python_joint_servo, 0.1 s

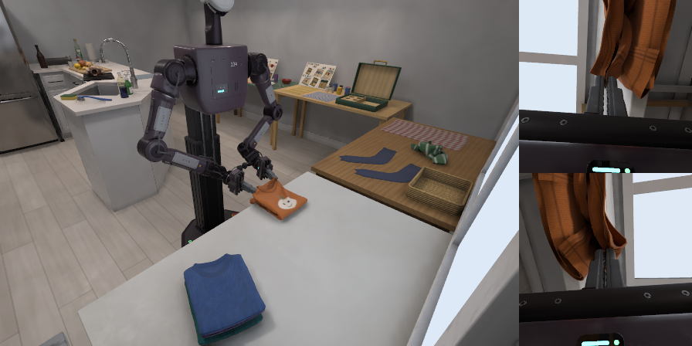R joints 5 31 -91 89 74 -4 -56, 378 -68 47, 97 22 -13, 14 0 99, 2. L joints 2 32 -88 90 73 -2 -57, 371 76 47, 97 -20 -13, -14 0 -99, 4. Torso joints 795. Base. Camera 1042 -715 691, -60 61 -51, 70 71 2
right.servo_j([0.090, 0.541, -1.592, 1.554, 1.288, -0.071, -0.976])
right.gripper.move(0.002)
left.servo_j([0.035, 0.552, -1.538, 1.567, 1.278, -0.034, -0.989])
left.gripper.move(0.004)
torso.move(0.795)
base.move(0.000, 0.000, 0.000)

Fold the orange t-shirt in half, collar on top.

right.servo_j([0.027, 0.464, -1.517, 1.400, 1.326, 0.116, -0.945])
left.servo_j([-0.026, 0.466, -1.454, 1.405, 1.307, 0.160, -0.952])
left.gripper.move(0.006)
